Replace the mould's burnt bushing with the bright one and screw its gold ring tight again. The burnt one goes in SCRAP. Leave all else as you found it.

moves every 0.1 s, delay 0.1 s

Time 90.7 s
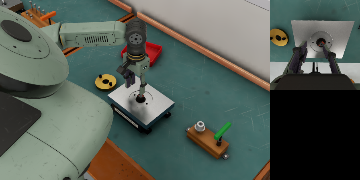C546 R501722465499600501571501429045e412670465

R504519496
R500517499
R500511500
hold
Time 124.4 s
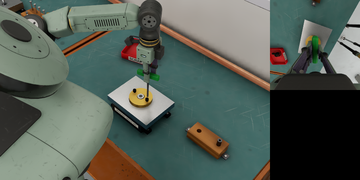C546 R509699458500600500455500411014e420655462

hold
hold
R500501500
R500503501
R500504501
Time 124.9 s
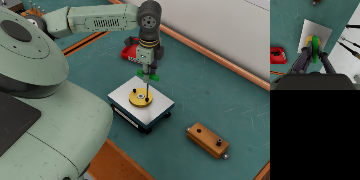C546 R509699458500600500455500410014e420655462

R500503500
R500504500
R500505500
R500505500
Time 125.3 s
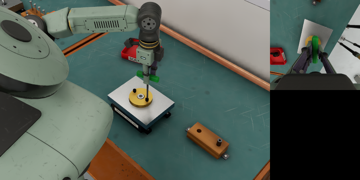C546 R509701458500600500455500410014e420656462

R500504500
hold
hold
R500500500
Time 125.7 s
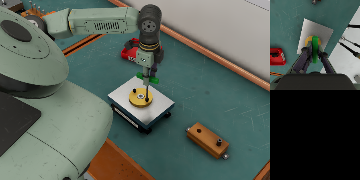C546 R509702458500600500455500411014e420656462

hold
R500500500500504500500
R500500499500523500500
R500500499500543499500
R500500499499553499500e508532518
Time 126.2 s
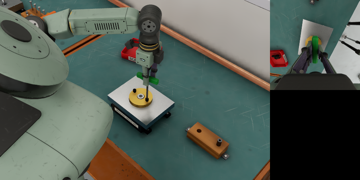C546 R509702458500600501436500423014e421661465

R500500500499555500500e509527515
R500501500499557500500e506515508
R499501500499557499500e499502500
R499500500499556499500e499501500
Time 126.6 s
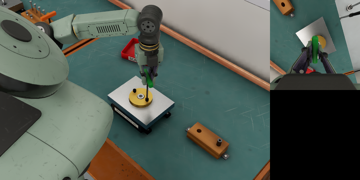C546 R509702458500600500400500494014e423667469

R500500500500555500500e500502501
R500500500500556500500e500498499
R500500500499557500500e498494497
R499500500499556500500e500500500
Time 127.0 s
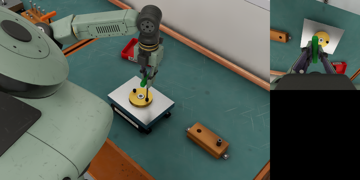C546 R509703458500600500427500569014e423667468

R499500500500555500500e501502501
R499500500500557500500e499499499
R500500501500556500500e499500500
R500500501500556500500e500500500
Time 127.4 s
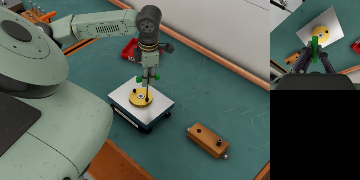C546 R508703458500600500501500600014e422667468

R500500501500556500500e500498499
R500500501500556500500e501501501
R500500501500555500500e501500501
R500500501500555500500e500497499
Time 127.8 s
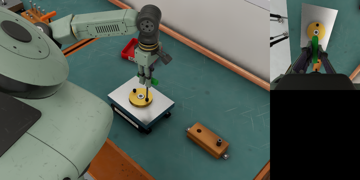C546 R508703458500600500574500567014e423668469

R500500500500556500500e501500500
R500500500501556499500e501500500
R501500500500556499500e502502501
R501500500500557500500e501501501
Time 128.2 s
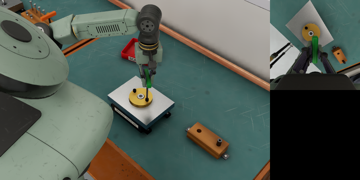C546 R508703458500600500600500492014e423668469

R501500500500556500500e500497499
R500500500500557499500e500500500
R500500500500553499500e499500500
R500496500500533499500
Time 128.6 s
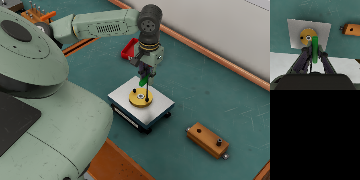C546 R509703458500600500562500422014e423668469

R500493500501508500500
R500494500501480500500e497484492
R500497500500457500500e494481489
R500499500500446500500
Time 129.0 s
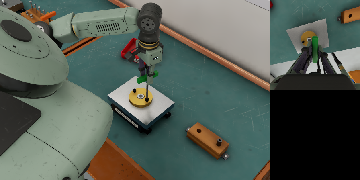C546 R509701458500600500564500423014e422663466

R499500500500445500500e495486491
R499500500500444500500e495489493
R500500500500445500500e498496498
R500500500500445500500e500501501
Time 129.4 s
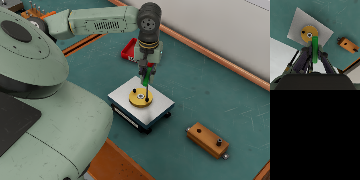C546 R508701458500600500600500494014e420658463

R500500500500445500500e501502501
R499499500500445501500e501500500
R499499500500445501500e501502501
R500500500500444500500e499497498
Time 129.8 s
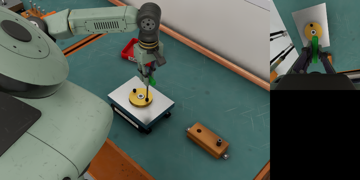C546 R508701458500600500580500560014e420658463

R500500500500444500500e498496497
R499499499500443500500e500500500
R500500499500444500500e501504502
R500500500500445501500e501501501
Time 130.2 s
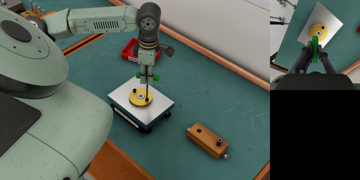C546 R508701458500600500499500600014e420658463

R500500500500444501500e501499500
R500499499500444500500e501501501
R500500499501444500500e501503502
R501500500500444501500e500496498
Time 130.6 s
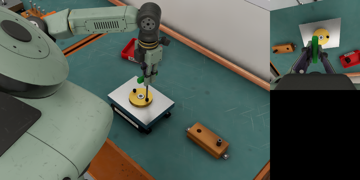C546 R508701458500600500426500568014e420659464

R501500500500445501500e500496498
R500499500500444500500e500500500
R500500500500444500500e500502501
R500500500500444500500e500500500
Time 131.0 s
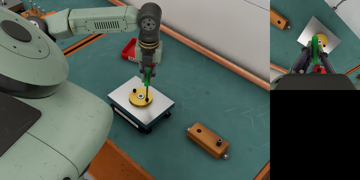C546 R509701458500600500400500493014e420658463

R501500500500444501500e501496498
R501500500500444501500e500494497
R500500501500448500500e499493495
R500501500500467500500
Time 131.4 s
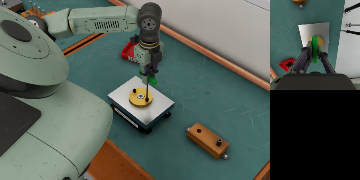C546 R509701458500600500430499429014e420656463

R500503500
R500505500
R500505500500500500500
hold
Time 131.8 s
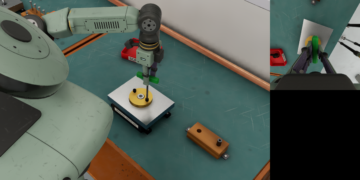C546 R509702458500600500453500412014e420655461

hold
R500500500
hold
R500500500500504500500
R500500500500523500500e503515510
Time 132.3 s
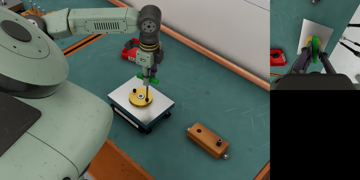C546 R509703458500600500453500412014e420655462

R500500500500543499500
R500501500499553499500
R499501500499556500500
R499501499500556500500e505515508
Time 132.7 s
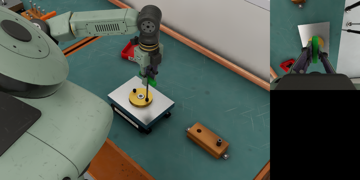C546 R509703458500600500411500455014e423666468

R499500500500556500500e500504502
R499500500499555500500e498499499
R499500500499555500500e500499499
R499501500500556500500e499499499
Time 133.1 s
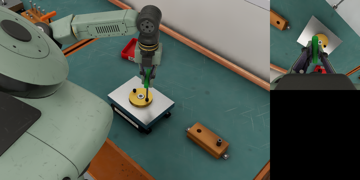C546 R509703458500600500406500534014e422667468

R499501500500556500500e500500500
R500501500500556500500e501500500
R500501501500555500500e501499500
R500501501500556500500e501500500
